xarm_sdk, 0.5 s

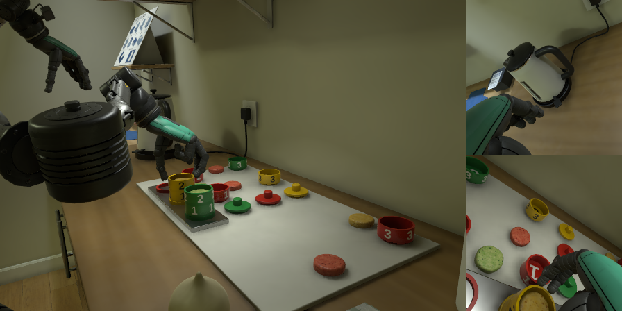R 430 -366 84, 0 -1 -100, 74 -68 1, 55, tips 16 11 125, 24 81 126, 6 81 125, -10 43 56, -22 42 51. L 453 20 272, 0 0 -100, -100 0 0, 96, tips 15 12 123, 21 -106 124, 4 -106 125, -13 -107 122, -28 -104 102. Base. Camera -148 -856 305, 83 51 -24, 51 -86 -4
right.set_servo_cartesian([430.1, -365.5, 83.7, 179.7, 0.6, 47.3])
right.set_gripper_position(487)
right.move_thumb(15.9, 11.3, 124.6)
right.move_index(23.9, 81.3, 125.5)
right.move_middle(5.8, 81.2, 125.3)
right.move_ring(-9.8, 43.2, 56.1)
right.move_little(-21.7, 41.6, 50.7)
left.set_servo_cartesian([452.8, 20.3, 272.1, 179.9, 0.0, -90.0])
left.set_gripper_position(850)
left.move_thumb(15.1, 12.0, 123.1)
left.move_index(21.1, -105.7, 124.2)
left.move_middle(4.0, -106.2, 125.3)
left.move_ring(-12.5, -106.9, 121.6)
left.move_little(-28.1, -104.4, 102.2)
base.move(0.0, 0.0, 0.0)

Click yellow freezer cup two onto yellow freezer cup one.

right.set_servo_cartesian([404.6, -344.5, 78.6, 179.8, 0.6, 47.3])
right.set_gripper_position(535)
right.move_thumb(14.8, 8.4, 124.6)
right.move_index(23.9, 84.5, 125.5)
right.move_middle(5.8, 84.3, 125.3)
right.move_ring(-9.7, 40.3, 61.8)
right.move_little(-21.8, 39.4, 55.9)
left.set_servo_cartesian([452.5, 20.6, 272.1, 180.0, 0.0, -90.0])
